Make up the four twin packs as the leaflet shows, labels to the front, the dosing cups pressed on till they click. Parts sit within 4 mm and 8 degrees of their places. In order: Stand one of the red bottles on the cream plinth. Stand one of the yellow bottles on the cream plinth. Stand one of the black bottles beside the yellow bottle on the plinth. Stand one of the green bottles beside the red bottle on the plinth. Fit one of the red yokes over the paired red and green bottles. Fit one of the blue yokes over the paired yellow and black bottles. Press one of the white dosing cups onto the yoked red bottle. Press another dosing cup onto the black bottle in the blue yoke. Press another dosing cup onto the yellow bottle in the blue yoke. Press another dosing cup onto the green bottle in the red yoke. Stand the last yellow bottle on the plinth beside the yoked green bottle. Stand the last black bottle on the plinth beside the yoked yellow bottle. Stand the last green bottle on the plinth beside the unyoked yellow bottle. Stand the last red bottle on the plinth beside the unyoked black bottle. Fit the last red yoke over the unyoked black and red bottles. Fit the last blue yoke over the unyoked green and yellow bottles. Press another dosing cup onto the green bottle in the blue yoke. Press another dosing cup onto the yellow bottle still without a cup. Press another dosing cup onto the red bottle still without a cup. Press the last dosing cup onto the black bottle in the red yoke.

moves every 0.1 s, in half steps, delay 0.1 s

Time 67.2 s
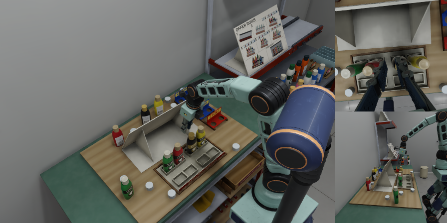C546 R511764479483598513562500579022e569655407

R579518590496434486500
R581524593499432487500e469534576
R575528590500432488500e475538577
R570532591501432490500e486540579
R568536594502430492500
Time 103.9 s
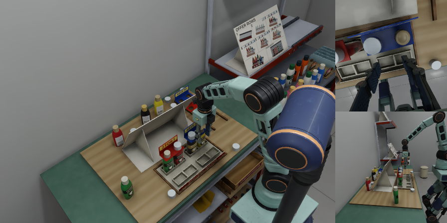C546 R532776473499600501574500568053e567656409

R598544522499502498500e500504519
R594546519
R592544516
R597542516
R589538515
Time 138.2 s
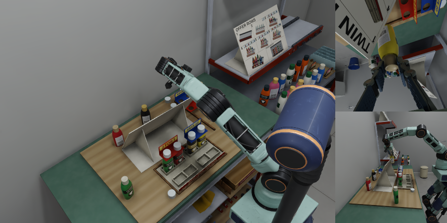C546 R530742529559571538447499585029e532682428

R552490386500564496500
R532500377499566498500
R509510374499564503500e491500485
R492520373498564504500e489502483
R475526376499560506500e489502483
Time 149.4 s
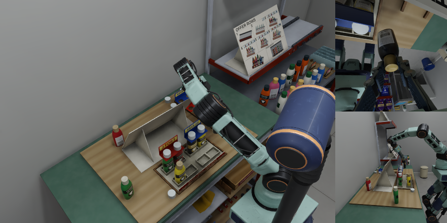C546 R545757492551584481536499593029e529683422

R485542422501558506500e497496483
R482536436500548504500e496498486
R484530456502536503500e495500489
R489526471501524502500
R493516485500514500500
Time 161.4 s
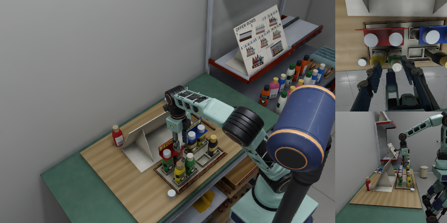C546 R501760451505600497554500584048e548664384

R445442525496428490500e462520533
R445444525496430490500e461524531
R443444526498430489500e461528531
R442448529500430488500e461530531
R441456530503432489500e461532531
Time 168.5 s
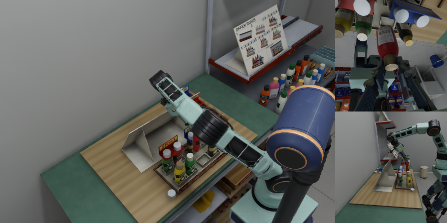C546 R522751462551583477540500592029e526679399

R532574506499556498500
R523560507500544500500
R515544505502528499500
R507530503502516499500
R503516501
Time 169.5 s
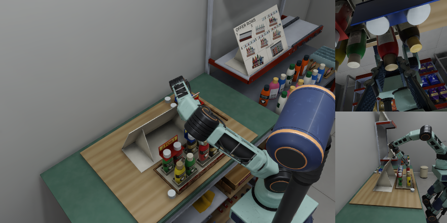C546 R529769463538582457575500566029e521687410

R500524500e489516505
R501528502
R500526500
R500524500
R500522500
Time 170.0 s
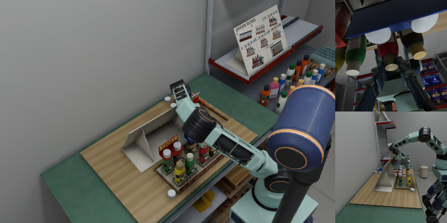C546 R529775463537582456575501566029e519690411

R500512500
hold
hold
R500500500500500500514
hold
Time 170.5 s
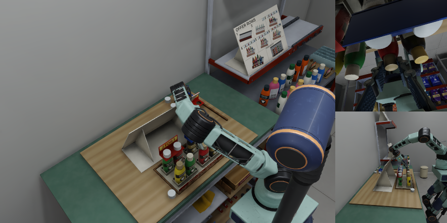C546 R529777463537582456576501566029e518692412

hold
hold
hold
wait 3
R490482511
R481466523504500502540
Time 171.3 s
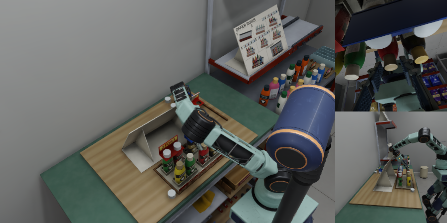C546 R529777463537582456576501566043e518692412

R478464533514500510540
R478470533519502516540
R481478526517502516540e516476483
R485486521512500512540e508486486
R493494511508500505540
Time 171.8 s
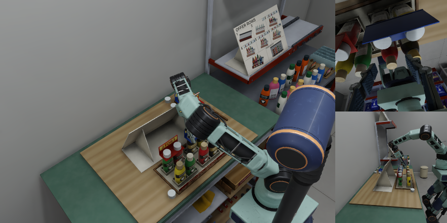C546 R523769470529589466576501565077e522686411

R498496504504500502540
R500500500500500500529
hold
R500502500500500500500
hold
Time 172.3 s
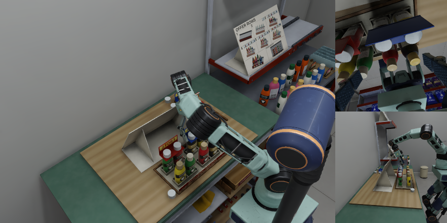C546 R522768472527591468576500565134e522685410

hold
B500497500
B500493500
B500488500
B500484501
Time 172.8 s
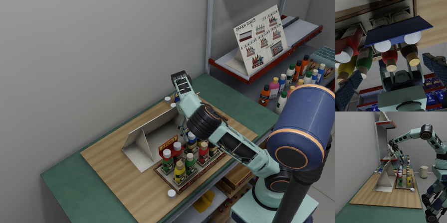C546 R523768473526591469576500565134e523685411

B500480501
B499476501
B499472500
B500469501
B500467501
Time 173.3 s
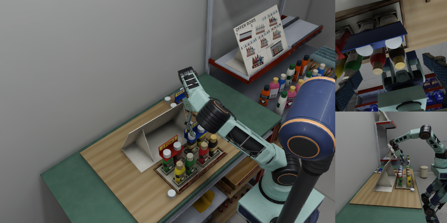C546 R532768480526591469576500565134e532685418

R500500500 B500464501
B500463501
B500463501
B499463501
B499463501
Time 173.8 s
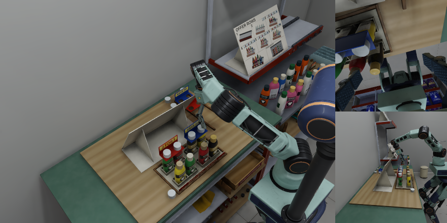C546 R546768492527591469575500566134e547685430

B500464501
B500465501
B500468501
B500471501
B500475501
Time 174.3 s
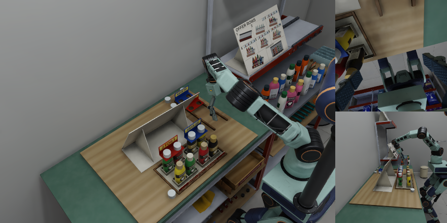C546 R562768505527591469575501566134e563685444

B500478501
B500482500
B500486500
B499490500
hold
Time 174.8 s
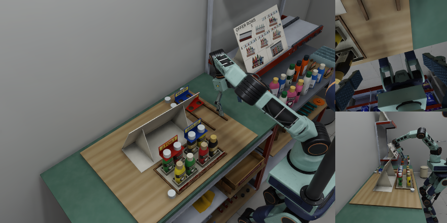C546 R569768511527591469575501566134e570685450

hold
hold
hold
hold
R488506519504500502500
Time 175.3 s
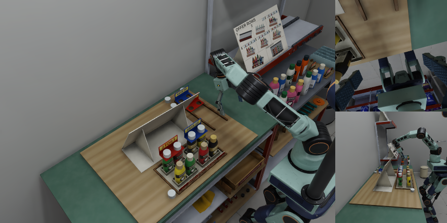C546 R570768512527591469575501566134e570685450

R474514542509500507500
R459522564513502511500
R449526578515502514500e489528539
R444528585516500516500e488534542
R440530587519500516500e493532542
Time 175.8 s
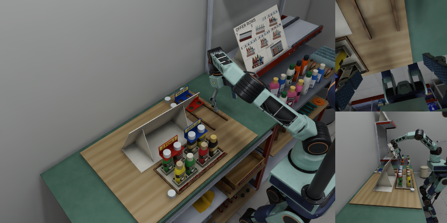C546 R562772524520595476576500565134e569690457

R439528585519502516500e497530542
R438528584519502516500e497532542
R434532584519500516500e496536540
R431532579520500518500e497536537
R426530575520498518500e497538534
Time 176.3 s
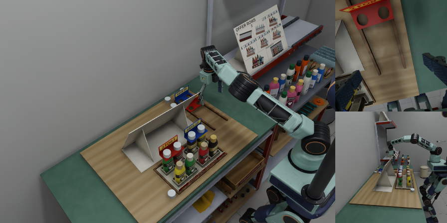C546 R545780547507599492576500565134e567700470

R421528571520498518500
R426526559516498516500
R433524547515498514500
R451522534513500511500
R469518519507500508500
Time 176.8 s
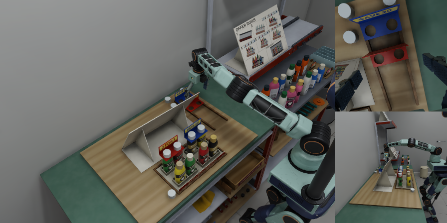C546 R526788564494600507575500566134e567711480

R486510508
R496504505502500503500
R498500501
hold
hold
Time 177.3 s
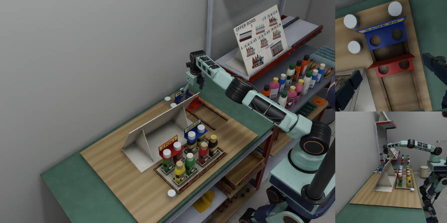C546 R522791567490599510575501566134e567713481

hold
R500514500
R498532501
R498542504
R496542505
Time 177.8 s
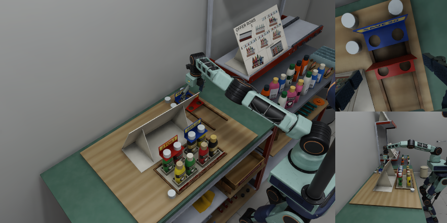C546 R521795567490599510575501566134e567714481

R496536505
R498526504502500499500e493520500
R499514503
hold
hold
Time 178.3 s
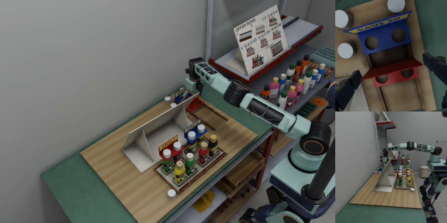C546 R521802568491599510575500566134e565720482

R500500500500500500477
hold
hold
hold
hold
hold
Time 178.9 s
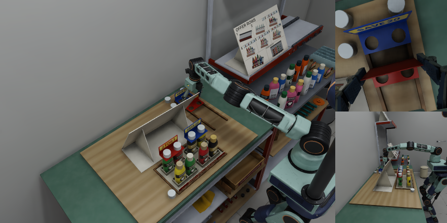C546 R521802568491599510575500566115e565720482

R502498499500500500494
R506482494
R514462489500498500500
R536452471499496498500
R558452453496496498500
R568454438496494498500e500426434
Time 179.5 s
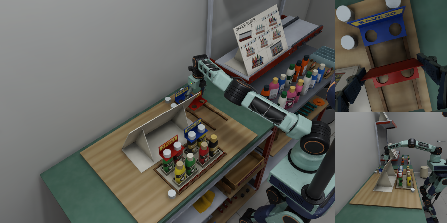C546 R526794563490599510574500567115e565712477

R572454433497494495500
R569454428497494495500
R565452426495494496500
R556452422495494496500e523438433
R547450418497496495500e525444425
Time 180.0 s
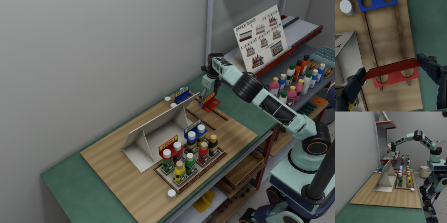C546 R544782545491599508570501571115e569691459

R531450411e528446422
R519452407498498497500e534450421
R504456402e538456416
R491460400499500498500e538464416
R481464402500502500500e536472416
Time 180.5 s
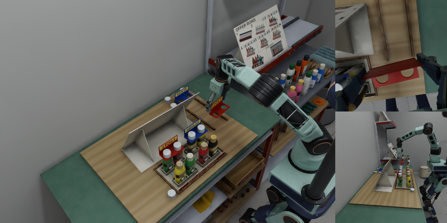C546 R550770520492599507569500573115e578676436

R472470400501504502500e535480418
R466478401500504500500e532490422
R460482403500506500500e528498427
R456488403501506502500e524504427
R458496406501506502500e518510433
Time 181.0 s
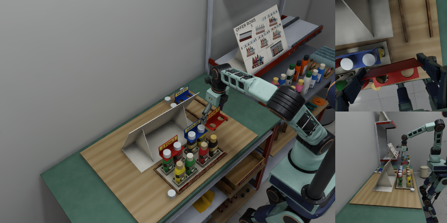C546 R541763493491599509572500570115e588671414

R457502409e515514440
R459508420500504500500
R469514444500504500500
R483516468
R492510486
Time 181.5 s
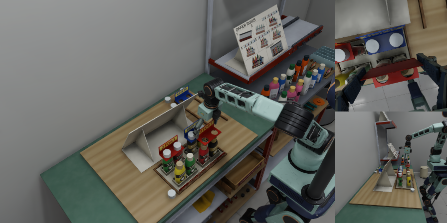C546 R532765473491599511574499567115e591675399

hold
R500500500
hold
R501502502
R501512502501502502500
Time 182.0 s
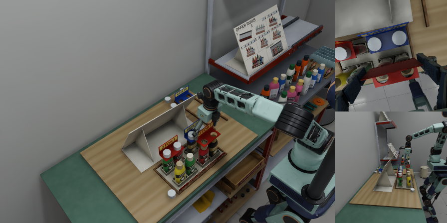C546 R531766472491599510574500567115e591675398

R501524502502502503500
R498528501
R500526500
R500524500
R500522500
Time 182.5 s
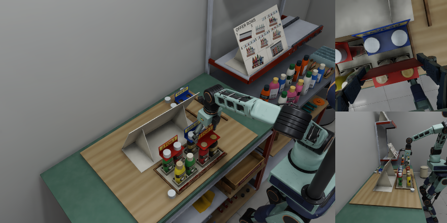C546 R531772473490599511575500566115e590676398

R500522500e491510496
R500520500
R500512500
hold
hold
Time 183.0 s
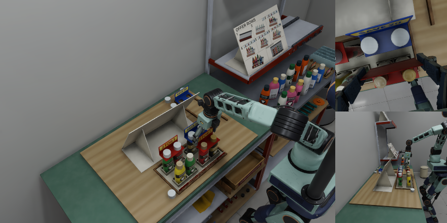C546 R531777473490599511575500566115e587678398

R500500500501500502512
hold
R500500500500500500500
hold
hold
hold
